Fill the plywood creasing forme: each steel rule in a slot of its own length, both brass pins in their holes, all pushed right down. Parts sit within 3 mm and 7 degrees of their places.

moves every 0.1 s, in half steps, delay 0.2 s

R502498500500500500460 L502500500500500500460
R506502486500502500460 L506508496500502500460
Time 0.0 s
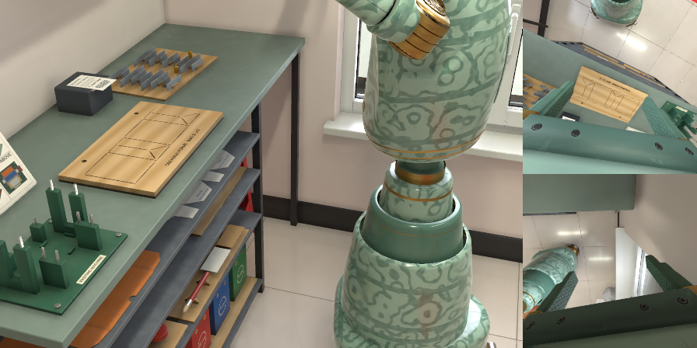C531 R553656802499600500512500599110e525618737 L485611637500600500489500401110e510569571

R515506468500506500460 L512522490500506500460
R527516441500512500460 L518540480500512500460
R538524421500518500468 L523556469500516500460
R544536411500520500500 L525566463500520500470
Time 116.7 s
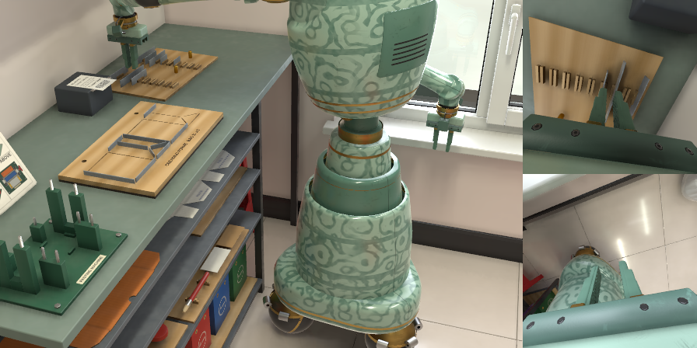C531 R645776742500600500592500460030e583685754 L401699735501600499407501537012e432621674

hold
hold
hold
L500520500
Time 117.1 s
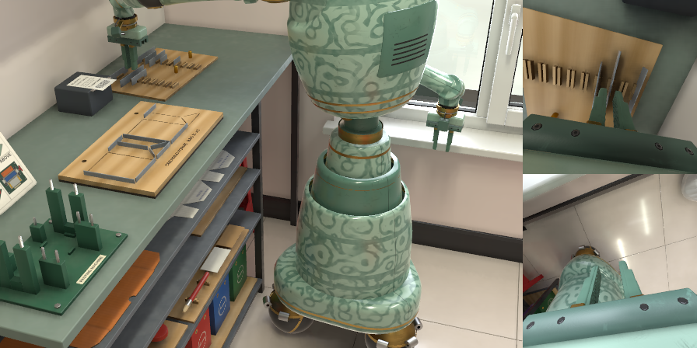C531 R644776742500600500592500460030e583685754 L400700736500600500407500538012e432622676

L498538500
L500532500
hold
hold
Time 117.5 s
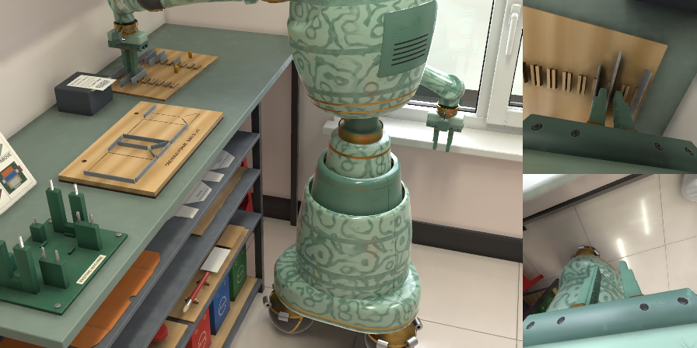C531 R644776742500600500592500460030e583685754 L400706736500600500407500537012e433625678

L500498498
L500500498500502500488
hold
L500498500500500500500
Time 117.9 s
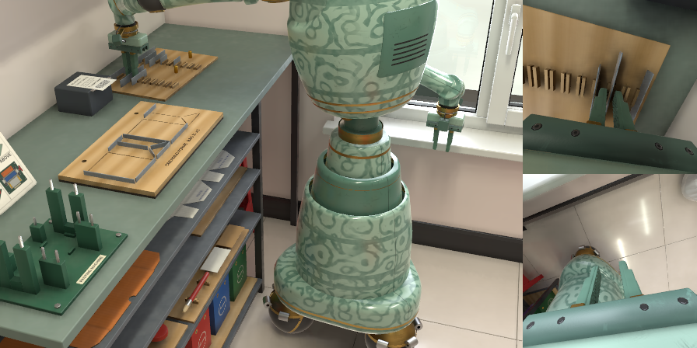C531 R645776742500600500592500460030e583685754 L400706736500600500407500538012e433625678

hold
L500494500
L500466500
L500442500e494466488
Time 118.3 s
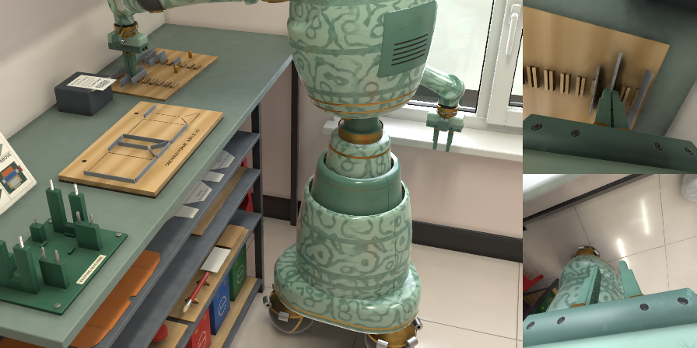C531 R644776742500600500592500460030e583685754 L400705736500600500407500538001e433625677

L502452500
hold
L500498498
hold
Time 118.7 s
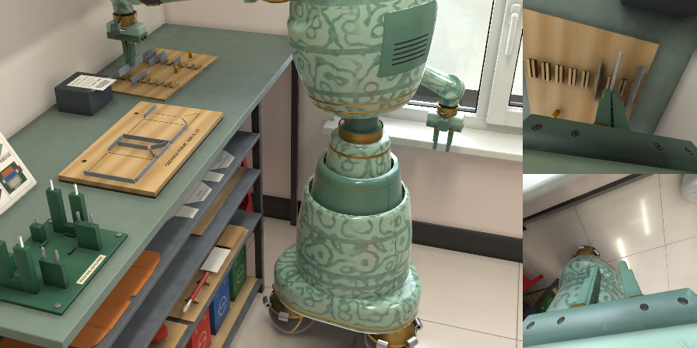C531 R645776742500600500592500460030e583685754 L400697736500600500407500538001e432620676

L502496496
L514484482500492500500
L527472459500484500500
L540472433500474500500
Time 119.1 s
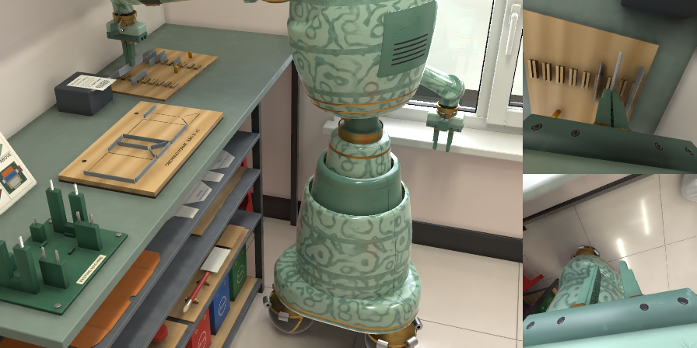C531 R645776742500600500592500460030e583685754 L401696735500600500407500536001e432619673

L550478415500466500500
L552484407502462498500
L550488405502460498500
L546492405500460498500
